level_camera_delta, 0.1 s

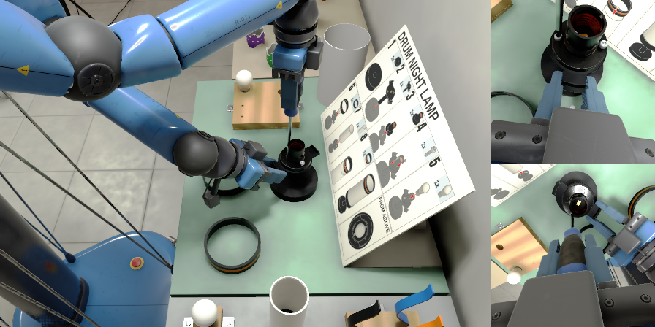R 62 509 562, 1 100 -2, -34 -1 -94, 30. L 28 673 514, 61 71 36, 50 0 -87, 28. Base. Camera 1554, -4 78 62, 100 5 0

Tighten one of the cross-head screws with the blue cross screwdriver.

R500503500500558499490 L500500500500500500472 B500500500
